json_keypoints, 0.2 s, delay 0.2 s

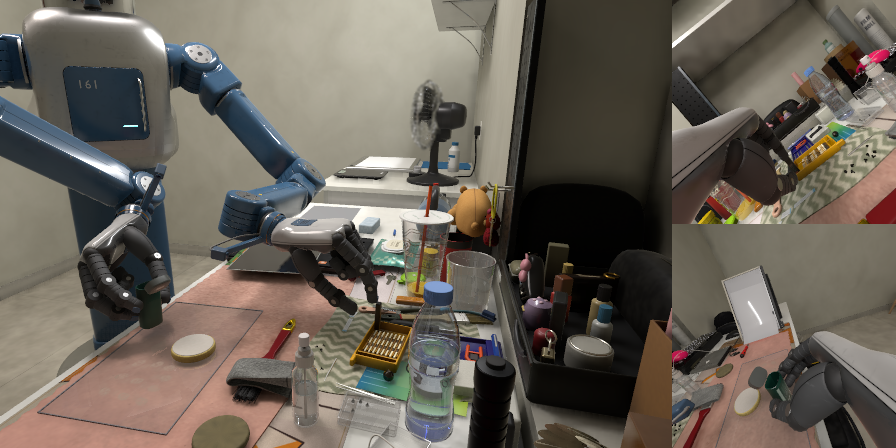R 724 -7 817, 73 33 -60, 41 -91 0, 32, tips 21 39 176, 34 91 178, 9 92 178, -15 61 79, -32 59 72. L 890 316 811, 46 40 -79, -66 -44 -61, 12, tips 22 -43 176, 22 -91 177, 9 -62 94, -14 -60 84, -31 -57 76. Camera 1448 -48 1142, -83 47 -28, 49 87 0
{"right": {"points": [636.6, -46.6, 889.6, 713.0, 16.4, 817.1, 734.3, -30.6, 817.1], "thumb": [21.3, 39.1, 176.1], "index": [33.6, 91.5, 178.2], "middle": [9.0, 92.4, 177.9], "ring": [-14.7, 61.0, 79.2], "little": [-31.5, 59.4, 72.2]}, "left": {"points": [834.2, 268.6, 905.9, 879.1, 309.1, 801.0, 900.3, 323.1, 820.4], "thumb": [21.9, -43.5, 175.5], "index": [21.6, -90.9, 177.3], "middle": [9.2, -62.5, 93.9], "ring": [-14.4, -59.6, 83.5], "little": [-30.7, -57.4, 75.6]}}

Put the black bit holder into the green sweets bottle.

{"right": {"points": [636.7, -46.6, 889.7, 716.1, 9.7, 817.2, 731.4, -24.0, 817.2], "thumb": [22.5, 50.0, 173.4], "index": [32.8, 85.5, 176.9], "middle": [9.0, 87.7, 176.4], "ring": [-15.0, 61.4, 78.6], "little": [-30.4, 59.3, 72.8]}, "left": {"points": [838.8, 273.0, 917.6, 878.5, 308.8, 809.1, 899.4, 322.8, 825.6], "thumb": [21.7, -44.1, 175.0], "index": [21.7, -87.1, 177.2], "middle": [9.1, -62.7, 94.3], "ring": [-14.6, -60.0, 83.5], "little": [-30.3, -58.1, 75.9]}}
